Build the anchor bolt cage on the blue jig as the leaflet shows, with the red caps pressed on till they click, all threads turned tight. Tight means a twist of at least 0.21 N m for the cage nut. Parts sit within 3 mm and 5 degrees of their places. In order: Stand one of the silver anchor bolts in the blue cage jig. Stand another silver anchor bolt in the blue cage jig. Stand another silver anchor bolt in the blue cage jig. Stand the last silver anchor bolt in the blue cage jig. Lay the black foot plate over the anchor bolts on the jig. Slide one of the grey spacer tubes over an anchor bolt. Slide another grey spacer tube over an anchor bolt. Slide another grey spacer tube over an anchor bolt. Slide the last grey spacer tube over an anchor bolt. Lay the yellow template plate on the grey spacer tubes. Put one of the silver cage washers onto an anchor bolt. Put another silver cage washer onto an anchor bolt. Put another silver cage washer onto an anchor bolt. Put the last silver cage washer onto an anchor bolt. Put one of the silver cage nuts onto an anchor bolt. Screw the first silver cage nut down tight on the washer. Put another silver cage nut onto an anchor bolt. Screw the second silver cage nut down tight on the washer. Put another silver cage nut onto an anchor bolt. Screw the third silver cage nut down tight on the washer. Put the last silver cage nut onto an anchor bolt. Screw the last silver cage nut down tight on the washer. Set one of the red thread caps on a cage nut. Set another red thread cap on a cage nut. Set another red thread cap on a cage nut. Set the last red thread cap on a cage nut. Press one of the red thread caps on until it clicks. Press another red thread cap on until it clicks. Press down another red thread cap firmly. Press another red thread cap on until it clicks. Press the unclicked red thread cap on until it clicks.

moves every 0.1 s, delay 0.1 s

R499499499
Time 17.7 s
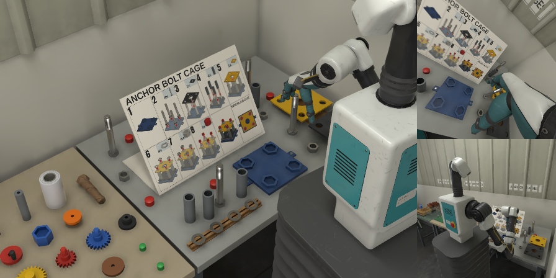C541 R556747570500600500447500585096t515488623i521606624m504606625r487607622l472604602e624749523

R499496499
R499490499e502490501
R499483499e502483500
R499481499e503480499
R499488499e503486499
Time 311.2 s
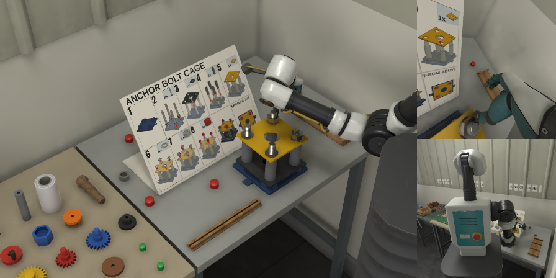C541 R549768600500600500532500595065t515512625i524592625m506592625r490540566l478539560e607744535

R480501484t497488499
R482499492t501490499
R490499495t505494500
R498499497t505499501
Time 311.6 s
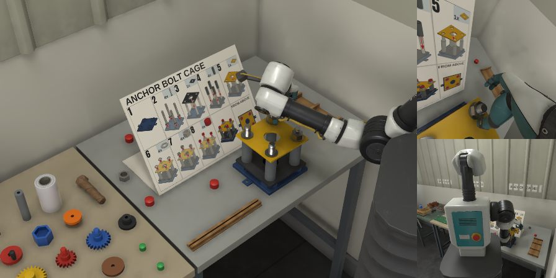C541 R544769595500600500531500595078t509499623i524592625m506592625r490540566l478539560e602743531

Rt505502501
hold
Rt502502500
hold
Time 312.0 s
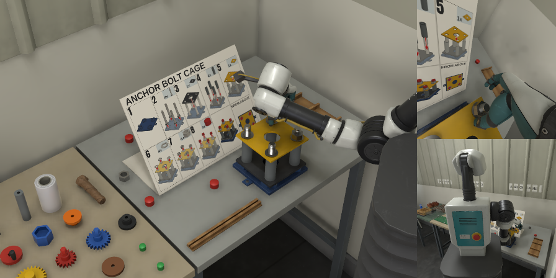C541 R543769595500600500531500595077t514500624i524592625m506592625r490540566l478539560e602743531

Rt500501500
R500498498500499500500t500506500i500494500m500494500
R499498495500492500500t500513500i500488500m500488500
R498498491500485500500t500512500i500488500m500488500
R497498488500480500500t500498500i500488500m500488500
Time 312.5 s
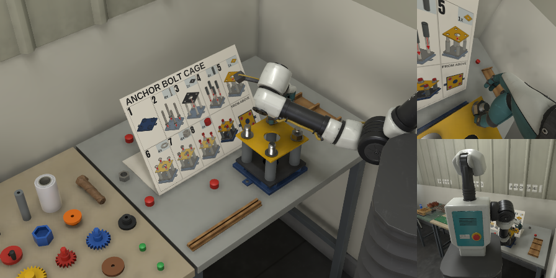C541 R543769594500600500525500597061t516508624i524583625m506584625r490540566l478539560e604744529

R497498488500479500500t500503500i500501500m500501500
R497498489500479501500t501520498i499493499m500493499r500501498l500500498
R498498492500477500500t502538492i499486497m500486496r500500497l501500497
R499498495500468500500t499504500i500496500m500496500r500500501l500500501
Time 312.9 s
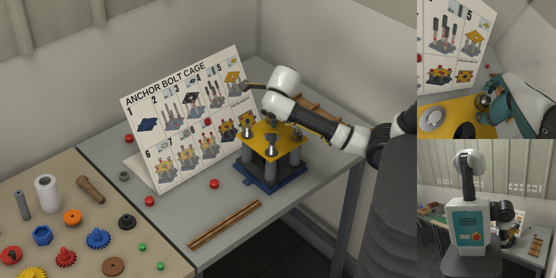C541 R542769590500600500497500600038t516522624i523575625m506575625r490540564l478539558e609746526

R500498499500457500500t500503499i500498500m500499500r500500501l500500501
R501498501500450501500t498490502i501505501m501505502r500500502l500500502
R501498500500448501500t498492501i500503500
R501498499500447501500t498492501m500502501
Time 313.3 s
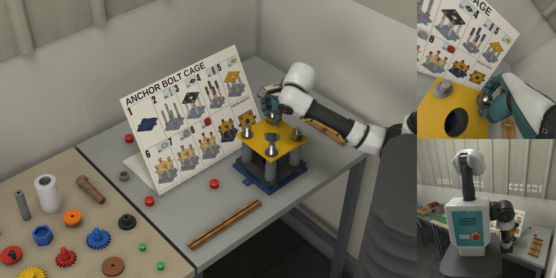C541 R541769589501600500452500588032t516524624i523571625m506572624r490540565l478539559e619748531

R500498498500447500500t500498500
R500498498499447500500t501501500
R499498499499448500500
R500498499499448500500t500502500
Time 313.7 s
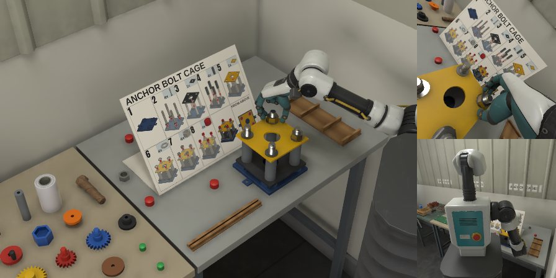C541 R542769589501600500404500527041t515518624i523574625m506574625r490540566l479539560e635742553

R500498500499448500500t500501500
R500498500499448500500
R500498500499448500500
R500498499499448501500
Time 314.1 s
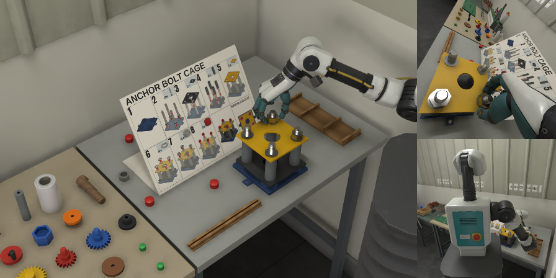C541 R542769589501600501408501460039t515520624i523574625m506574625r490540566l479539560e630734565

R499497499499448501500
R500498499499449500500
R500498499499453500500
R500498499500467500500
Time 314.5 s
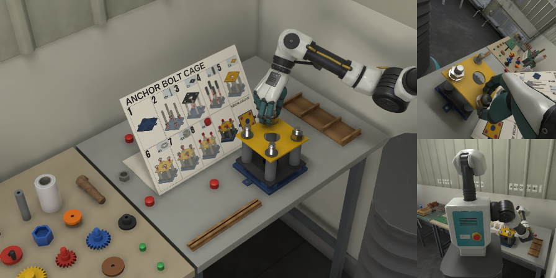C541 R542769589500600500454500411039t515520624i523574625m506574625r490540566l479539560e611729566

R500497498500484500500
R501498499501495499500
R502498499
hold
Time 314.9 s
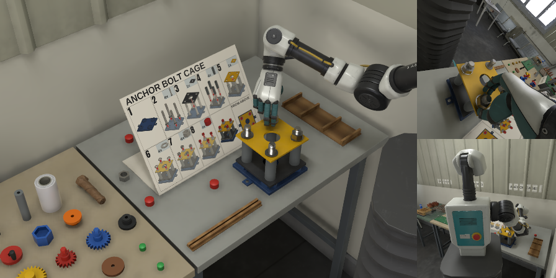C541 R541769589500600500475500403039t515520624i523574625m506574625r490540566l479539560e606727565

hold
hold
R500499499500501500500t500511500i500490501m500489500
R500500499500503500500
R501500499500509500500t500504499i500499500m500498499
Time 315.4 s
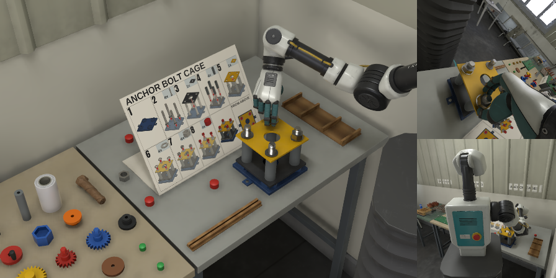C541 R541769589500600500474500403029t515524625i523569626m506568626r490540566l479539560e606727565

R501499498500518500500t501516495i499496498m500495497r500501498l500500498
R501499498500534500500t503531488i498489495m499488493r500500497l501500497
R501499498501547501500t506538483i498483494m499482492r500500497
R501498497501556501500t507537483i498483494r500500497l501501497
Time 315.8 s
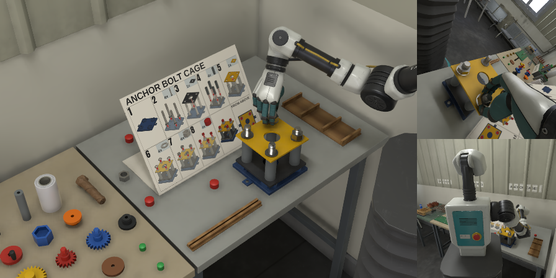C541 R541769590501600500453500412023t513528623i523567625m506566624r490540564l479539558e613730566

R501498497500557501500t508538483i498481494m500481493r500500497
R500498497500558500500t509538482m500481492r500500497l500500498
R500498497500558500500t510537483i498482494r500500497l500500498
R500498497501558500500t510534486i497484495m500483493l500500498
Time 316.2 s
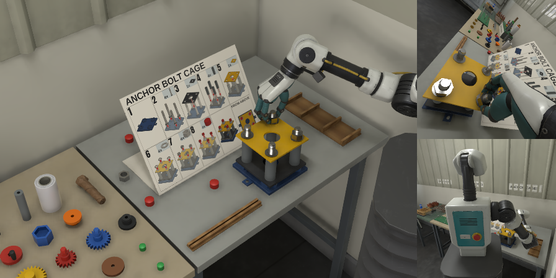C541 R542769589501600500403501476022t511529623i524566625m506566625r490540560l479540555e635738561

R500498497501559500500t510531487i497486495m500484493r500501498l500501498
R499497497501558500500t510528489i497487496m500486494r500501498l500501498
R499498497501559500500t510526491i498488496m500487495
R499497498501559500500t510524491i498489496m500488495r499501499l500501499
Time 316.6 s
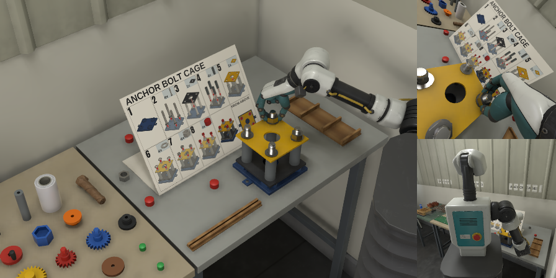C541 R542770589500600499409500541022t512529623i524566625m506566625r490541558l479541552e633745547

R499497498500559499500t509521493i498490497m499490496l500501499
R499497498500559499500r500501499
R498497498501558499500t507525491i498487496m500488495r500502499
R498497498501558499500t506526490i498486495
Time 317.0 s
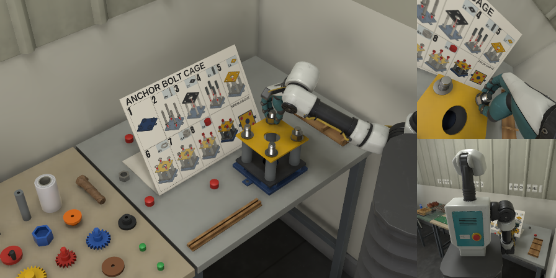C541 R542770589500600499463501593023t515529624i524567625m505565624r490542556l478542551e617748529

R498497498501558500500t505527490i498485496
R498497499500558500500t505528489i498485495m500488495
R498497499500554500500t506529489
R499496499500537499500
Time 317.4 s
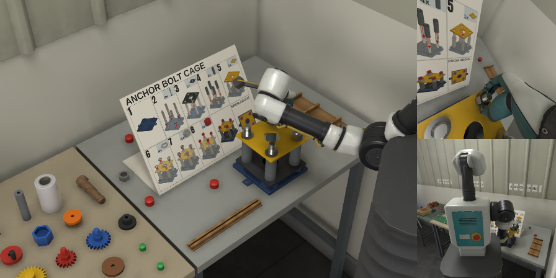C541 R542770589499600500537501593022t515529624i524567625m506565624r490543556l478542551e600742526

R499496499501518499500
Rt507527489
hold
hold
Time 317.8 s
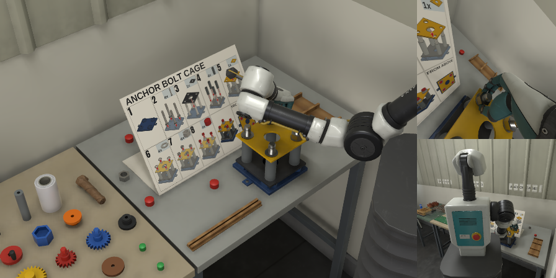C541 R542770589501600500565499576022t515529624i524567625m506565624r490543556l478542551e593738529

Rt505524492i498487496m499489496
Rt502511497i499494498m500495498
Rt500499500i500501500m500501500
Rt500497500i500502500m501503500
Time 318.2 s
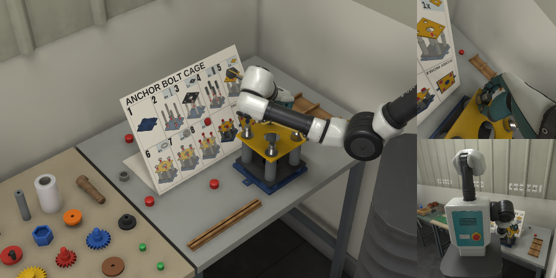C541 R542770589501600500565500576023t516529624i524567625m506565625r490543556l478542551e593738529

Rt500496500i500504500m500505500
Rt500492500i500507500m500508500r500499502l500499501
Ri500504500m500508500r500498506l501498505
Rt500496500m500503500r500499504l500499504
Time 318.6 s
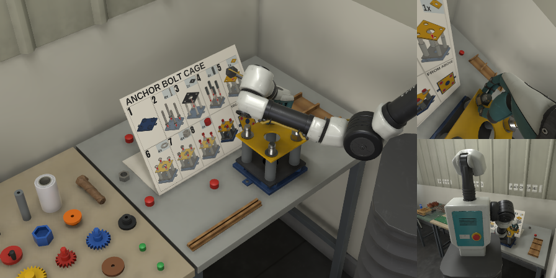C541 R541769589500600500566500576033t515523624i524572625m506571625r490543556l478542551e592738529

Rr500497504l501498504
Rr500498504l501498503
Rm500499501l501499503
hold
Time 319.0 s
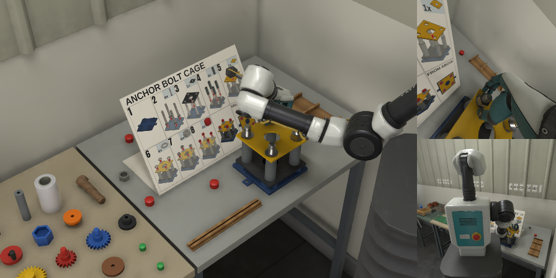C541 R541769589500600500565500576040t515519624i524574625m506574625r490539563l479538557e592738529

Rr500500502l500500501
Rr500501502l500500501
R501498499500498500500
R500498500500491500500
R500498500500484501500
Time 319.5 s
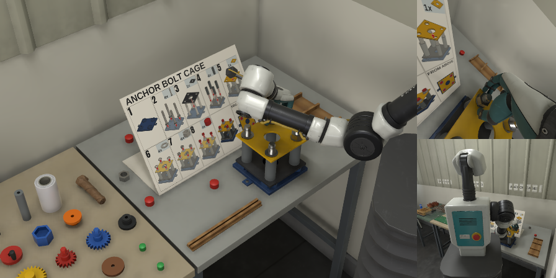C541 R541769589501600500564500577040t515519624i524574625m506574626r490540566l479539559e593738529

R500498500500480501500
R501498500500479500500
R501497500501479500500
R500498500501476500500
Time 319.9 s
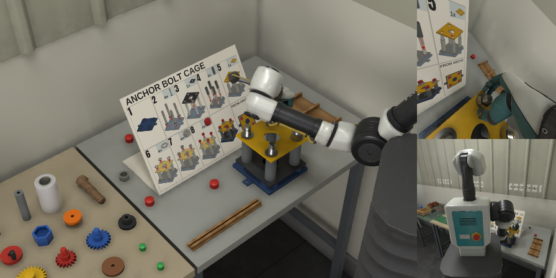C541 R541769590500600500542500591040t515519624i524574625m506574626r490540566l479539559e597741527

R500499499500467500500
R501498499500459500500
R501498499500454500500
R501498499500453500500
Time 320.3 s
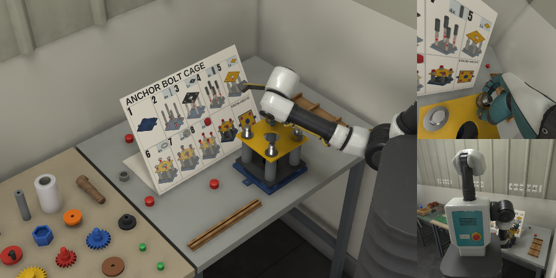C541 R541769590500600500490500599040t515519624i524574625m506574626r490540566l479539559e610746526

R501498499500453500500
R501498499500452500500
R500498499500452500500
R500499499500452500500
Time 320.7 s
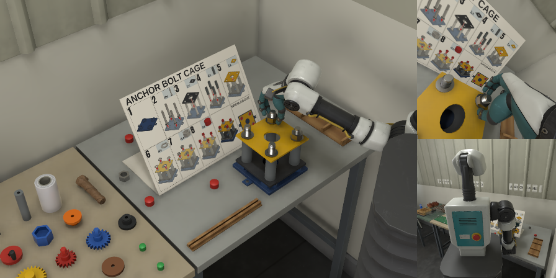C541 R541769590500600500433500574040t515519624i524574625m506574626r490540566l479539559e624748536

R500499499500453500500
R500499499500453500500
R500498499499453500500
R500499499499452500500
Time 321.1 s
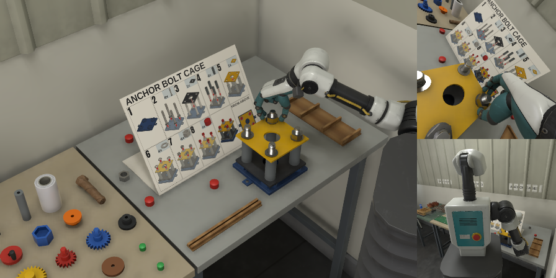C541 R541769590500600501402500520040t515519624i524574625m506574626r490540566l479539559e634742553

R500499499499453500500
R500499500499453500500
R500498500499453499500
R500498500499452499500
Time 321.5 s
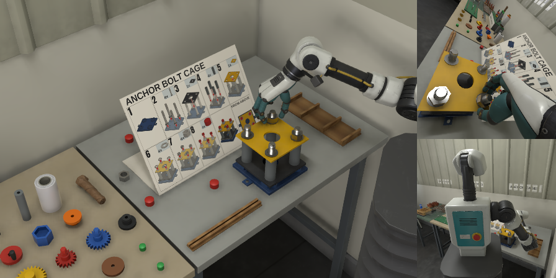C541 R541769590500600501406500466040t515519624i524574625m506574626r490540566l479539559e634736563

R500498499500453500500
R500498499500452500500
R500498499500454500500
R500498499499459500500
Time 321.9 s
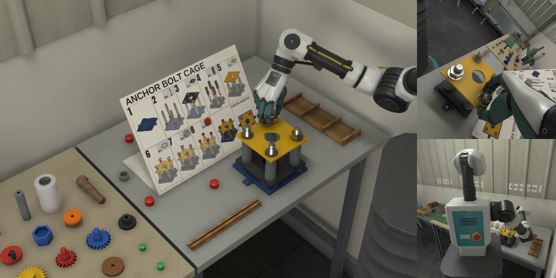C541 R541769590500600501444500417040t515519624i524574625m506574626r490540566l479539559e620731567

R500498499500474500500
R500498498500488499500
hold
R501498499500499500500
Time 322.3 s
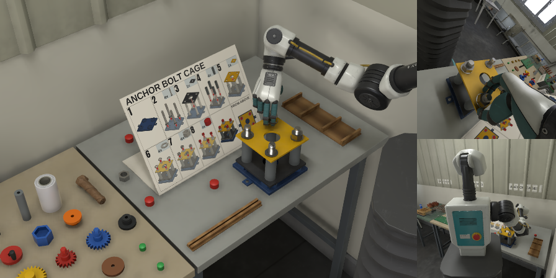C541 R541769590500600500473500404040t515519624i524574625m506574626r490540566l479539559e606727566

hold
hold
R501500499501501500500t500501501i500499501m500497500
R501501498501503500500t500511501i500489501m500494500
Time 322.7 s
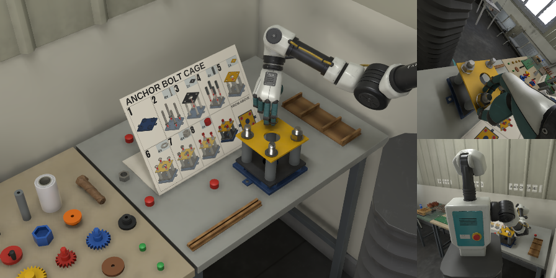C541 R541769590500600500473500404040t515519624i524574625m506574626r490540566l479539559e606727566

R501500498500510500500t500511500i500489500
R501499499500519500500t500506500i500493500m500494500
R501500500500535500500t500502499i499495499m500499499
R501499500501550500500t502515496i498490497m500493497r500500498l500501499
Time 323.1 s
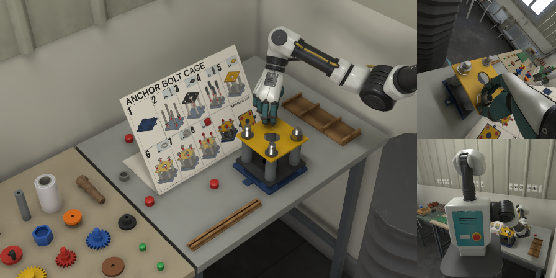C541 R541769590500600500451500413027t515526625i525568626m506568626r490540566l479539559e614730567

R501500500501560500500t503528491i497484495m500488495r500500497l501501498
R501499499501562501500t504533487i497481494m499484493r500500497l501500497
R500499498500560501500t506531487r500500497l501500497
R500499499501560501500t509529489m499485494r500500497
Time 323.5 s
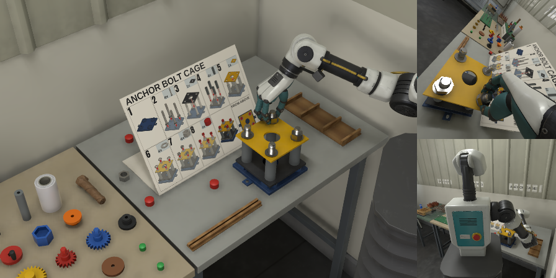C541 R542770590501600500404500473021t508530623i525565625m506567625r490540563l479539556e634736563

R499498499501560501500t512526491i496485496m500486495r500500497l500500498
R499498499501558501500t514523492i496486495m501490496r500500497l500500498
R499498499501559500500t515519494i496488496m501492497l500501498
R500498499501559499500t518515496i497490497m500494498r500501497l500501498
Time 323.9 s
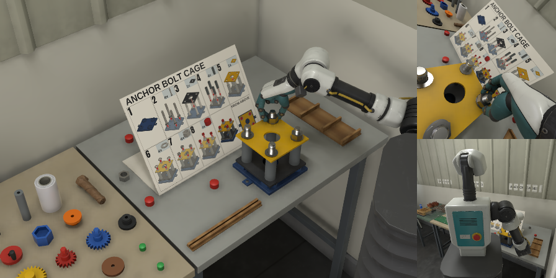C541 R541770590499600499408499539020t505530623i526564626m506565625r490540559l479539554e634744551

R500498498501549499500t516510498i497492498m499496499l500501498
R498498495500528500500t513505500i498494499m499501501
Rt509502500i499496499m500503501r499502499l500501499
Rt509503500m500502500r499502500l500501500
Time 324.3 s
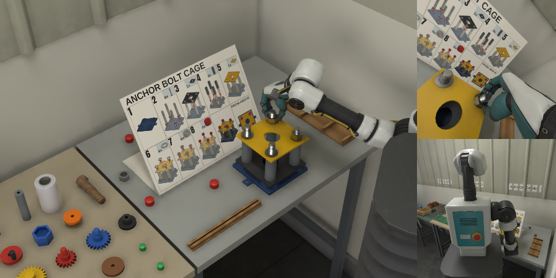C541 R542770591499600501441499580017t506532623i524565626m506563624r490541557l479541551e624748534

Rt510503500l500500501
R496498495500503500500t510507500i499493499m500497500
R496498495500517500500t511509499i499492498m500496499
R496498495499534500500r500500499l500501499
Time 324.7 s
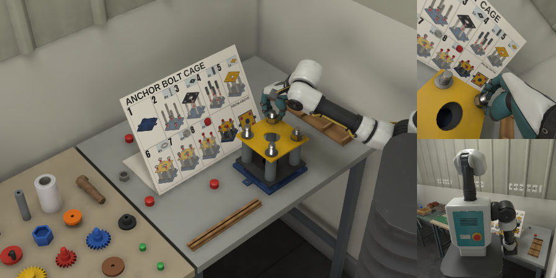C541 R542770591500600501443499582016t504532623i524565626m506562624r490543557l478541552e623748533

R496499495499545500500t511505500i499493498m500499500
R495498495499545500500t512502501i499495499m500501501
R495498495500530500500t514499502m500502501r500500501l501499501
Rt511502501i498496499r500499502l501499502
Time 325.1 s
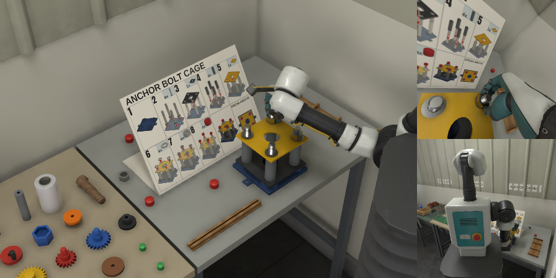C541 R542769590500600501497499600021t505529624i525566626m506565625r490543557l478542551e609746526

R498499499t509503500m501499499r500499503l501499503
Rt509503500i499496499r500499503l501499503
Rt509503500r500499503l500499503
Rt504502500i500498499m499500500r500500501l500500501
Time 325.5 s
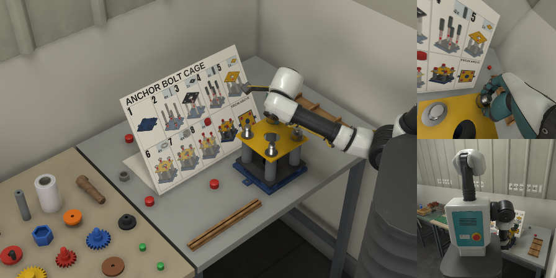C541 R542769590500600501499499600024t506527624i525566626m507565625r490541561l478540555e608746526

Rt499501500i499500500m499500500r500500498l500500498
Rt499499500i499502500m500503500r500500498l500501498
Rt500497500i500505500m500505500r500500498
Rt504490500i500511499m500510500r500500501l500500501
R500498499500501500500t509486500i500512499m500511500r500499503l501498503
